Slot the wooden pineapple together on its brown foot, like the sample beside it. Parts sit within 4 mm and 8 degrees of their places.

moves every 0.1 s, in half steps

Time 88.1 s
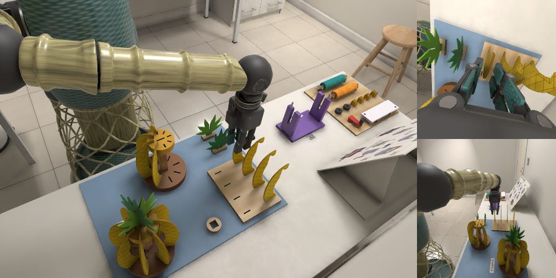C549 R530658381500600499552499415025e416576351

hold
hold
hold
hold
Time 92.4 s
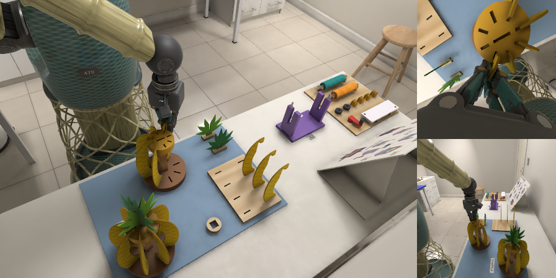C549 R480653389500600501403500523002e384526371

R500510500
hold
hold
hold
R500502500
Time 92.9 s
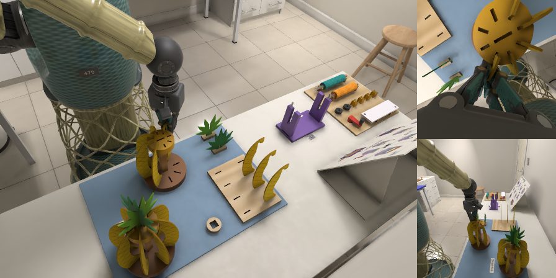C549 R480655389500600501403500523002e384526371

R500504500
R498506499
R498506499
R500506500
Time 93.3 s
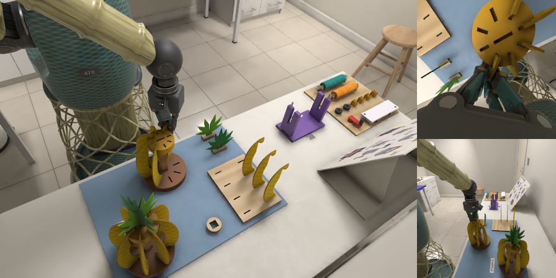C549 R480656389500600501403500523002e385526371

R500506500
R500506500
hold
R500500500
hold
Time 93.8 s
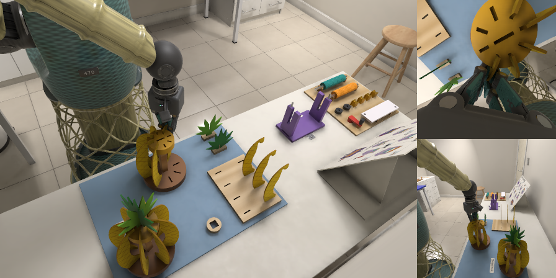C549 R480657389500600501403500523002e385527371

hold
hold
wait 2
R499500502500500500510
R499500502500500500507
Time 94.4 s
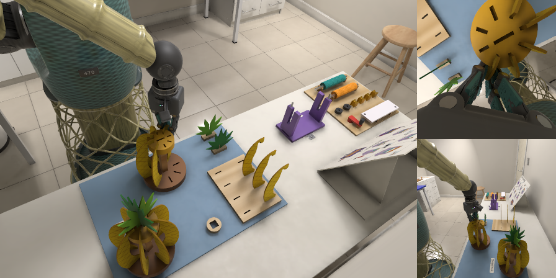C549 R480657389500600501403500523016e385527371

hold
hold
hold
hold
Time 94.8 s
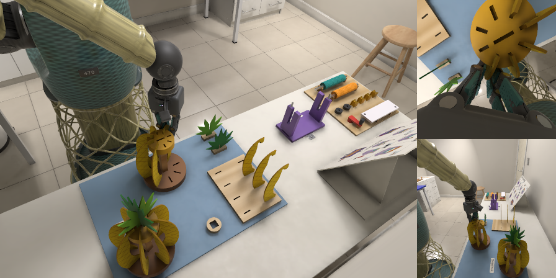C549 R480657389500600501403500523013e385527371

R502478501
R501456503
R500438504
R503430508500496500512
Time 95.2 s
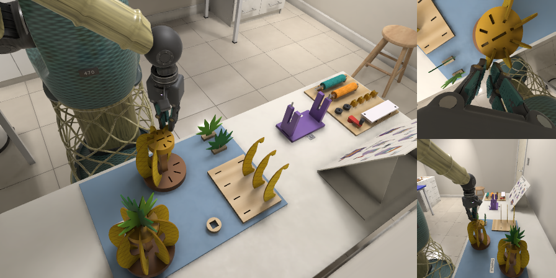C549 R480646390500600501403500522013e381524372

R516436503500480500500
R528448495499460502500
R543464486499442502500
R556478481500428500500
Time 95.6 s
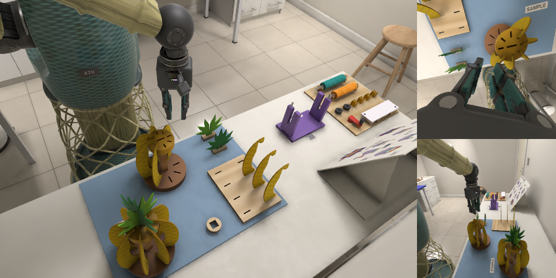C549 R487635388500600500401500488025e379527368

R566488479500418500500
R572496475500414500500
R577504473500410500500
R580508472500408500500
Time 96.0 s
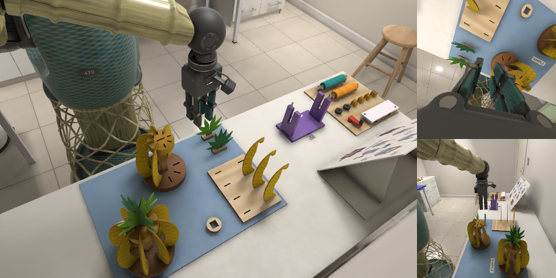C549 R501634383499600500424500435025e389542358

R580512472498408499500
R580514472499408497500
R580514472501410498500
R578516471501412498500
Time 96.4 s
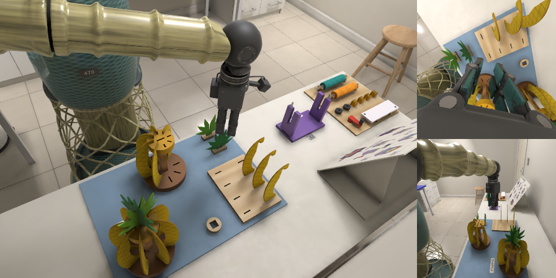C549 R521637376499600501493501400025e403559352

R572518475499416497500
R563518480498422499500
R552516481498436499500
R541514485499450497500
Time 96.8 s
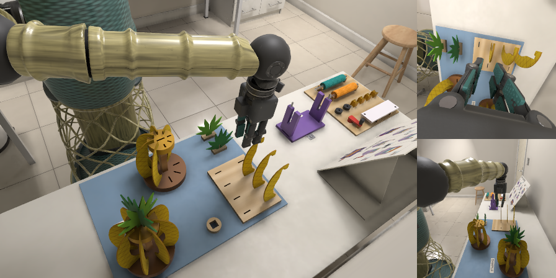C549 R534641371500600500545500411025e415572352

R523512493499472497500
R507510499
hold
R499500502500500500500
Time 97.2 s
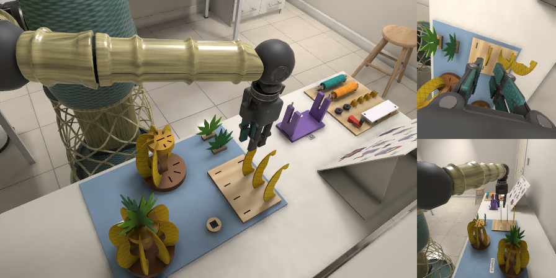C549 R536642371500600500552500415025e417575352

R500500500
hold
R500504500
R500518500
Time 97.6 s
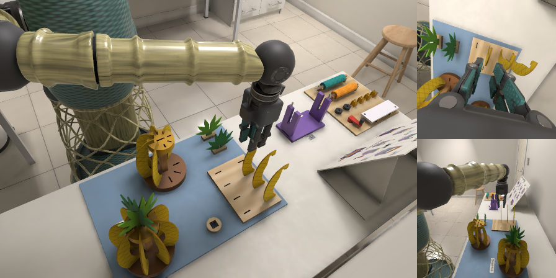C549 R536643371500600500552500415025e417575352

R500538500
R500554500
R501560498
R501550498e505514498
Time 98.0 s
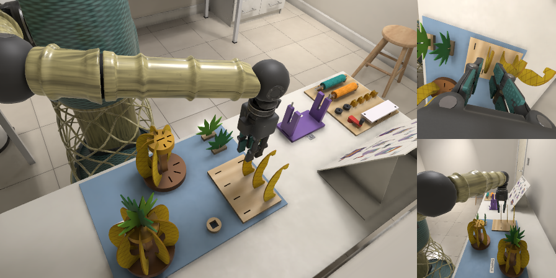C549 R536653370500600500552500415025e418580350

R500534500e503508499
R499518502
R500512500500500500475
hold
